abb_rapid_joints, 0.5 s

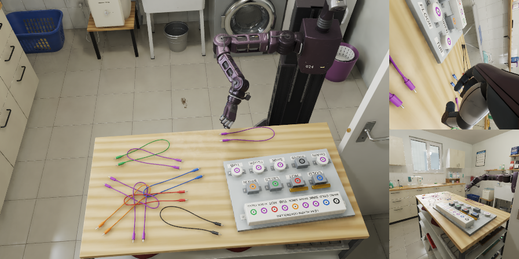R joints 74 90 -80 117 44 -60 22, 452 -446 117, 8 -53 -85, 99 15 0, 12, tips 14 22 90, 14 57 91, 5 37 63, -9 33 55, -18 33 50. Torso joints 674. Base. Camera 1495 -451 1427, -61 -8 -79, -9 100 -3
MoveAbsJ [73.6,89.7,-79.6,117.1,43.6,-60.5,21.9], vmax, fine, tool0;
g_MoveTo 12.2;
Set_thumb [14.2,22.0,90.3];
Set_index [14.3,57.1,91.2];
Set_middle [5.1,36.6,62.8];
Set_ring [-8.5,33.4,55.2];
Set_little [-18.2,32.7,49.7];
Set_torso [673.8];
Set_base [0.0,0.0,0.0];

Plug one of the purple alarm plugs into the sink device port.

MoveAbsJ [65.6,85.8,-84.7,114.6,31.1,-54.2,33.1], vmax, fine, tool0;
g_MoveTo 11.9;
Set_thumb [14.2,21.9,90.3];
Set_index [13.9,57.1,91.0];
Set_middle [5.1,36.6,62.9];
Set_ring [-8.6,33.5,55.1];
Set_little [-18.0,32.7,49.6];
Set_base [0.0,0.1,0.0];
